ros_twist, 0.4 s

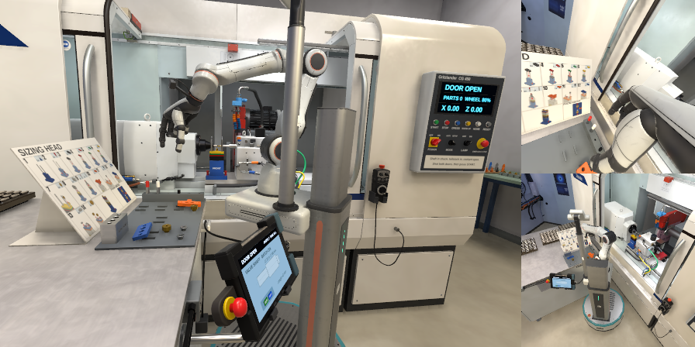R 403 242 1172, 8 16 -98, 98 -22 5, 70, tips 21 4 176, 21 128 178, 9 62 106, -14 57 93, -30 56 84. Base. Camera -393 911 1273, 49 -85 -20, -86 -51 4

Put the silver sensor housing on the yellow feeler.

twist: {linear: {x: -0.111, y: 0.245, z: -0.069}, angular: {x: 0.11, y: -0.01, z: -0.46}}
gripper: {position: 0.069}
thumb: {thumb_x: 0.000, thumb_y: 0.000, thumb_z: 0.000}
index: {index_x: 0.000, index_y: 0.000, index_z: 0.000}
middle: {middle_x: 0.000, middle_y: 0.000, middle_z: 0.000}
ring: {ring_x: 0.000, ring_y: 0.000, ring_z: 0.000}
little: {little_x: 0.000, little_y: 0.000, little_z: 0.000}
cmd_vel: {linear: {x: 0.000, y: 0.000}, angular: {z: 0.000}}
